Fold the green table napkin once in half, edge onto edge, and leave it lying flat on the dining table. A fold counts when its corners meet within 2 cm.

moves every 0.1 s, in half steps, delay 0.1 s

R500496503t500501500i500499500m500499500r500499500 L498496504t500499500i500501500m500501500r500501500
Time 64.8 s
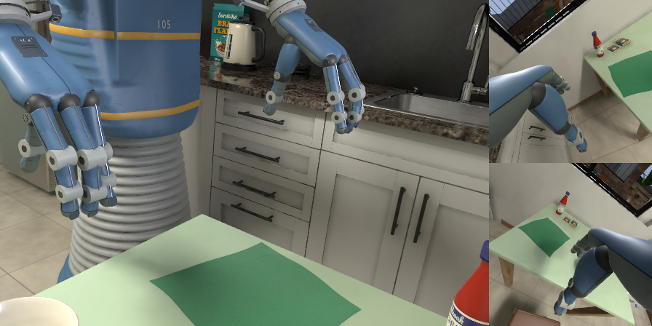C519 R438564397500600500582500442154t526483696i537667699m507668700r478668694e410402464 L538551480500600500418500558154t526517696i537333699m507332700r478331694e528420591

Rt500509502i500491501m500491500r500491500 L499496501t500491502i500509501m500509500r500509500
R504496502t500511502i500488501m500488500r500488500 L497496497t500489501i500512501m500512500r500512500
R510496502499500499500t500516501i500486500m500488500r500488500 L495498488499502499500t500484501i500514500m500512500r500512500
R517496501497502497500i500488500m500488500r500488500 L492498480499504499500t500488500i500512500m500512500r500512500
R527498500t500509499i500488500m500488500r500488500 L490500468497506497500t500488500i500512500m500512500r500512500
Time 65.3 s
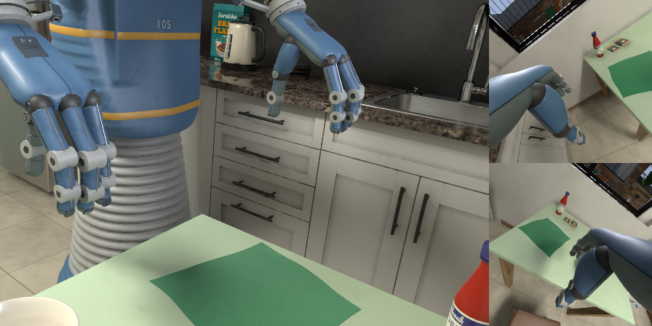C519 R439564397500600500582500442125t527500698i537649700m507653700r478653694e410403464 L538551479500600500419500558125t527500698i537351700m507347700r478347694e527421590

R535498500497504497500t500511500i500487500m500488500r500488500 L488500457496506496500t500488500i500513500m500512500r500512500
R545500499496504496500t500512500i500488500m500488500r500488500 L486502443493508495500t500488500i500512500m500512500r500512500
R554502497495504494500t500512500i500488500m500488500r500488500 L481504431493510495500t500489500i500512500m500512500r500512500
R562506497493504493500t500510500i500488500m500488500r500488500 L478508420492512494500t500490500i500512500m500512500r500512500
R568510495493506493500t500510500i500488500m500488500r500488500 L474512410492514494500t500491500i500512500m500512500r500512500
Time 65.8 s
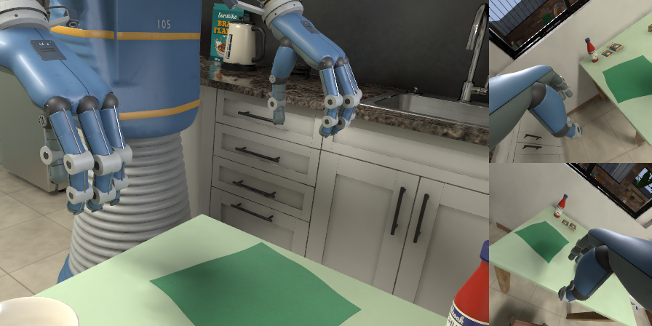C519 R448565396503600498580496440089t527516698i537629700m507633700r478633694e416404465 L535553467502600498422503562088t527483698i537371700m507367700r478367694e524426584

R575512494493506493500t500510500i500488500m500488500r500488500 L473518405490514492500t500491500i500512500m500512500r500512500
R577514492493506493500t500509500i500488500m500488500r500488500 L472524401489514491500t500491500i500512500m500512500r500512500e470582435
R577516492492506491500t500509500i500488500m500488500r500488500 L472528401489514491500t500491500i500512500m500512500r500512500e484602441
R575520494492506491500t500509500i500488500m500488500r500488500 L472532404489514491500t500491500i500512500m500512500r500512500e498620450
R574524495492506491500t500510500i500495500m500489500r500489500 L473538405489516491500t500490500i500505500m500511500r500511500e498628453
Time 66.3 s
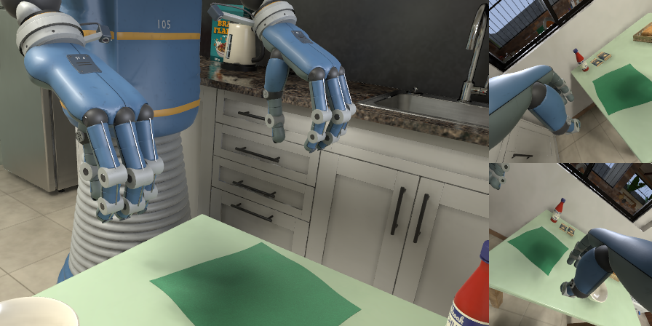C519 R462569394507599493577490437055t527531698i537610700m507613700r478613694e426410466 L530557448506600494428509569054t527469698i537390700m507387700r478386694e520439573

R574526495492506491500t500510500i500496500m500495500r500495500 L476544408488516492500t500490500i500504500m500505500r500505500e495634456
R571530495492506491500t500505500i500499500m500499500r500497500 L477552413488516492500t500501500i500501500m499500500r500503500e486638455
R570534496492506491500t500506499i500494499m500497499 L477558415486514494500t500494498i500507499m500503499e481644458
R567540496492506491500t500503500i500499500m500498500 L479566424486514491500t500496500i500501500m500502500e472642460
R564544496492506491500t500507498i500497499m500498499 L482574430486514491500e465638464
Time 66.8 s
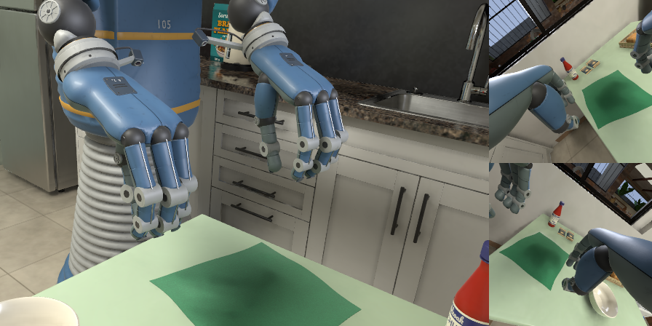C519 R476575392512599489573483434037t527542698i537604699m507606699r478607694e438419468 L526567431510599489436515575038t527459697i537397699m507394699r478393694e518462566

R557548497492506491500t501517496i500492498m500496499 L483580440486514491500t500498501e462638473
R550550498493506493500t500503500i500499500m500499500 L487582453488514492500t500493498i500504499m500503499e461628476
R537550499493506493500t500505500i500497500m500498500 L487578465488512492500t500499500i500499500m500501500
R527548500t499491503i500507502m500502501 L492572480489512494500i500499500
R518542502495504494500i500505501 L493562490490510495500m500498501
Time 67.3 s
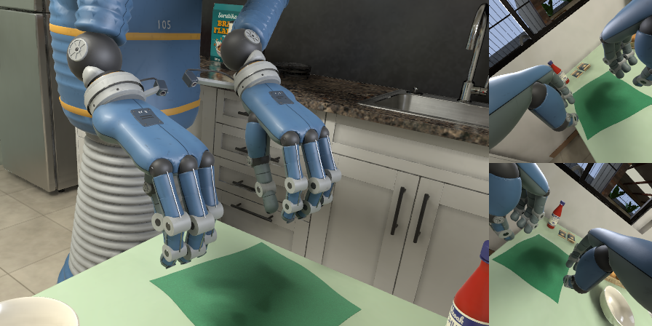C519 R486585390516597484570477432027t527550697i537601699m507604699r478607694e448431469 L524583421513598483444521580035t527456698i537395699m507395699r478393694e512482562

R511534503 L496552496492508497500m500499500
R506526503496502496500t500498500m500501500 L497540500
R501518504 L500526503494504497500
R500510503 L498514504
hold
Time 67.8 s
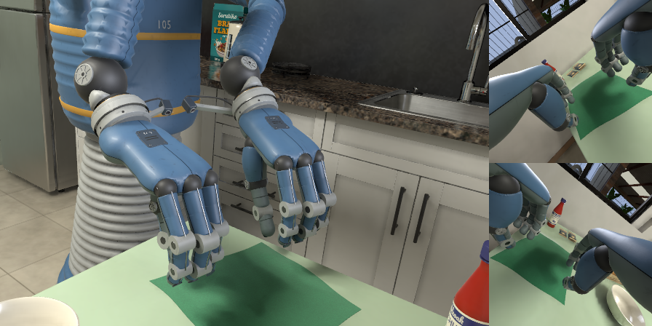C519 R488591390518597482569474432036t526544698i537606700m507606699r478607694e451438468 L524591419514597479447525581036t527457698i537395699m507394699r478393694e511488562

hold
hold
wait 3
R498494504 L497494508
R497492506 L497492511
hold
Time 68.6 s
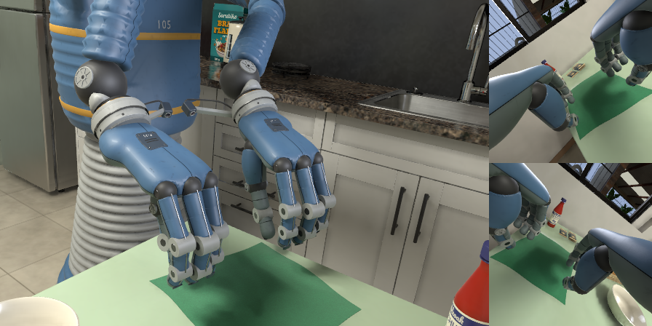C519 R487591390518597482569474432036t526544698i537606700m507606699r478607694e451438468 L524591419514597478448526581036t527457698i537395699m507394699r478393694e511488562

R498492504
hold
hold
hold
hold
R497508506 L495508507e486540497
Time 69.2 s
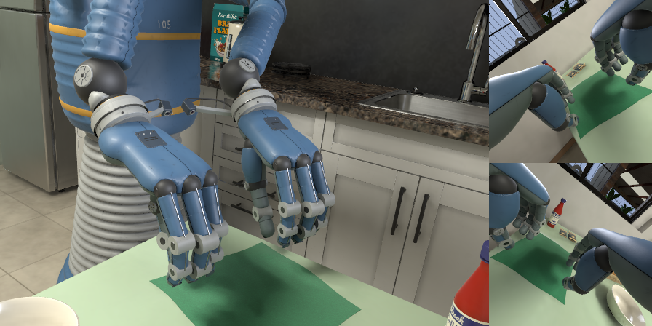C519 R487591390518597482569474432036t526544698i537606700m507606699r478607694e451438468 L523591420514597478448526581036t527457698i537395699m507394699r478393694e512487562

R496522504 L493522507500498500500e482558501
R494534505 L494534508e477566499
R497536503 L495538507e473562497
R499530501 L497532506
R498522504 L497524506
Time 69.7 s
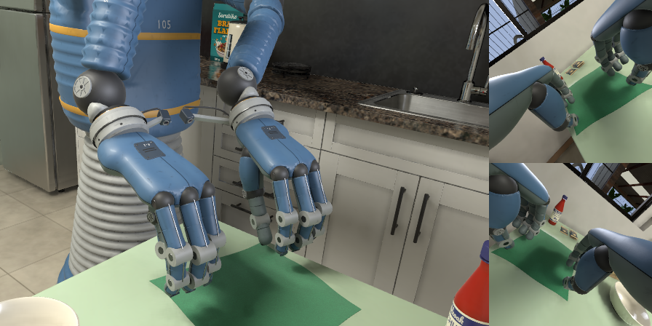C519 R487597390518597482569475432036t526544698i537606700m507606699r478607694e452443467 L523597420514597479447525581036t527457698i537395699m507394699r478393694e511494563

R495514507 L495514510
R491506511 L489506515
R484502518500498500500 L479500525500498500500
R476498524 L467500535500496500500
R467498532500496500500 L454500545500494500500t499502500
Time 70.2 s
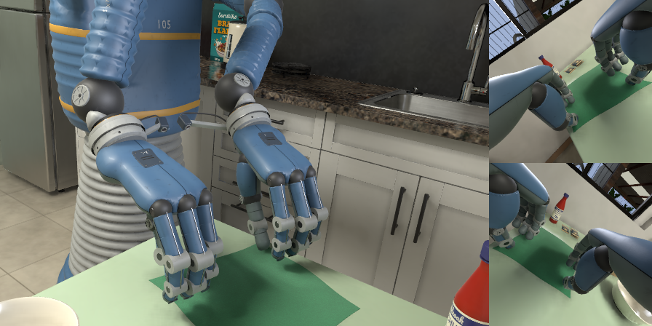C519 R485599392519597482569474432034t527546698i537606700m507606699r478607694e452444466 L521599422514597478446526580034t527454698i537395699m507394699r478393694e512495564

R459498538500494500500e497508494 L445500553500492500500t499503500
R454498542500494500500t500498501e496508493 L439500558500492500500
R453498543500494500500t500497501 L439500561503490500500t500504501
R456498543500494500500 L439500561503492500500
R456500543500494500500 L439500561504492502500e501502499
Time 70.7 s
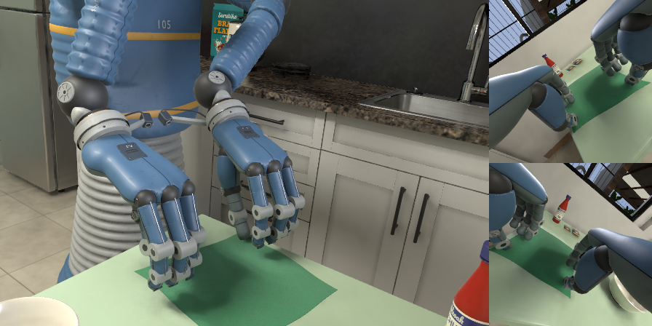C519 R477598399519596482571474435035t526545698i537606700m507606699r478607694e451443466 L511598432516596477442528577035t526455698i537395699m507394699r478393694e516491565

R458500541501494501500t500497500 L442502555504492502500t500503501e504518507
R463500537501494501500 L450502549504492502500e505534512
R470500530 L460502539e502534509
R479498522 L472500528e498526504
R488488514t500497501 L482490519t500504501
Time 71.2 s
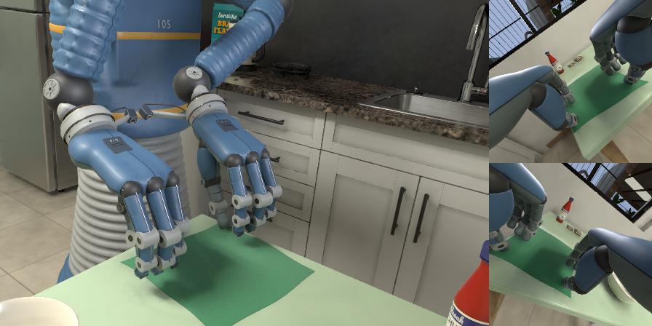C519 R471598405520596483573474437035t526545698i537606700m507606699r478607694e450443465 L502598440517596479439527574034t526455698i537395699m507394699r478393694e518493567

R494476505501498501500 L492478510504500502500
R506462495505498506500 L508464503511498503500t500504501
R518452484511498512500t500501500 L526452493517498506500t500501500
R534454472516500518500 L542454478522498512500t500498499
R549462461519500524500t500502499 L550464465522500518500
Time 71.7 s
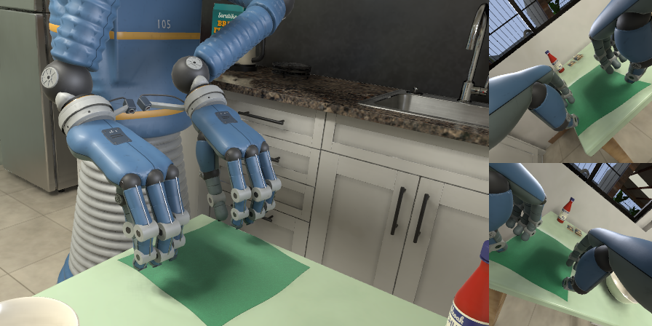C519 R472593404516598487575480437038t526542699i537606700m507606699r478607694e448436467 L504593440515598486437520575038t526458699i537395699m507394699r478393694e519489567

R553476457519500524500 L553478457520500522500
R552486456516500523500 L550488457517500522500
R539494462512500519500 L543496467513500518500
R528498472508500512500 L532498476508500512500
R516496482
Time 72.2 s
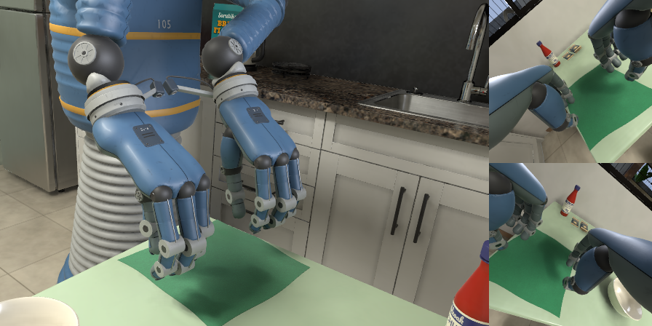C519 R480592396500600500577500436036t526544698i537606700m507606699r478607694e442429465 L512592433501600501436500577036t526456698i537395699m507394699r478393694e513490563

L509498498499500501500
R503494500499500499500
R501496504
hold
hold
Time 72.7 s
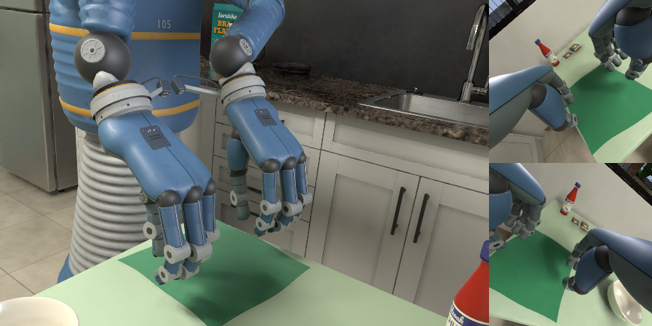C519 R481592395500600500577500436036t526544698i537606700m507606699r478607694e441429464 L513592432500600501436499577036t526456698i537395699m507394699r478393694e512491563

hold
hold
hold
L497496503
hold
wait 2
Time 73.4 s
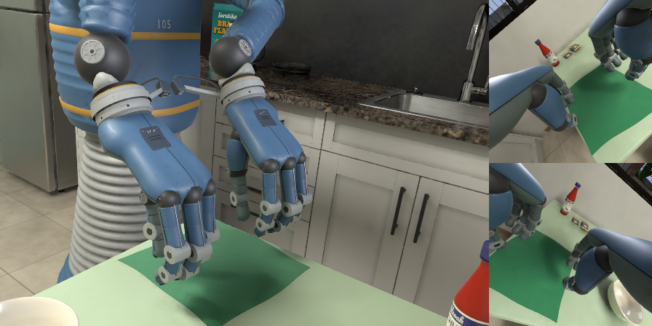C519 R481592395500600500577500436036t526544698i537606700m507606699r478607694e441429464 L513592432500600500436500577036t526456698i537395699m507394699r478393694e512491563

hold
R500506503 L501506504
R501516501500502500500 L503516503
R501528501e515546489 L504528502
R501534501e517550489 L503532500
R501532501e516548491 L500530503e469546493
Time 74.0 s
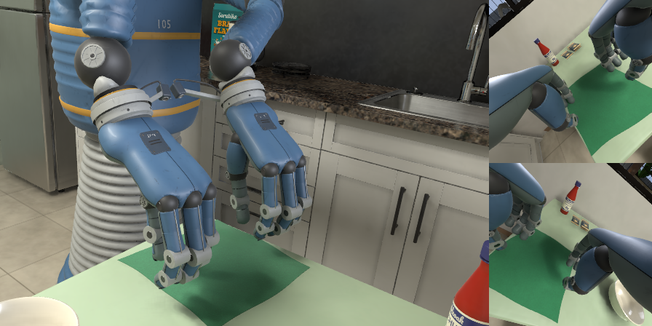C519 R481595395500600500576500435036t526544698i537606700m507606699r478607694e443433463 L513595432500600501436499577036t526456698i537395699m507394699r478393694e510493562

R500528503e510544488 L500526506e472548496
R500518503e506536489 L500518506e475544499
R498514504e503532489 L501516507e475540496
Re501524489
hold
